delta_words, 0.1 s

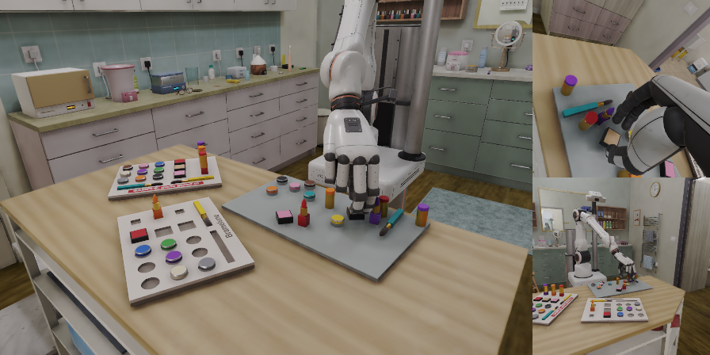R 189 365 693, -1 100 1, -1 1 -100, 38, tips 21 37 176, 34 96 178, 9 97 178, -14 57 94, -30 55 85. Base. Camera 421, -1 40 91, 100 3 0

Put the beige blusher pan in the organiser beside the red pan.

R right 0 tipaway 0 close 1t500500500i500500500m500500500r500500500l500500500 B500500500
